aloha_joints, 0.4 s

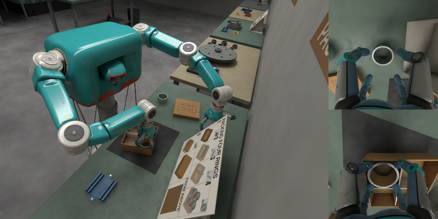R joints 62 33 -69 103 68 -90 -81, 396 -95 52, 0 1 -100, -94 34 0, 62, tips 0 -38 123, 38 0 123, 0 38 123, -38 0 123. L joints 87 23 -96 38 -72 74 -5, 614 171 97, 0 0 -100, 82 -57 0, 80, tips 0 47 123, 47 0 123, 0 -47 123, -47 0 123. Torso joints 485. Base. Camera 751 -544 766, -39 65 -65, 81 58 9
[1.522, 0.403, -1.675, 0.665, -1.256, 1.296, -0.091, 0.64, 0.000, 0.047, 0.123, 0.047, 0.000, 0.123, 0.000, -0.047, 0.123, -0.047, 0.000, 0.123, 1.084, 0.573, -1.211, 1.801, 1.189, -1.563, -1.412, 0.49, 0.000, -0.038, 0.123, 0.038, 0.000, 0.123, 0.000, 0.038, 0.123, -0.038, 0.000, 0.123, 0.485, 0.000, 0.000, 0.000]

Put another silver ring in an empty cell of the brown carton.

[1.451, 0.353, -1.685, 0.603, -1.274, 1.239, -0.114, 0.64, 0.000, 0.047, 0.123, 0.047, 0.000, 0.123, 0.000, -0.047, 0.123, -0.047, 0.000, 0.123, 1.085, 0.572, -1.210, 1.801, 1.190, -1.565, -1.411, 0.37, 0.000, -0.025, 0.120, 0.019, 0.000, 0.118, 0.002, 0.020, 0.118, -0.021, 0.000, 0.119, 0.485, 0.000, 0.000, 0.000]
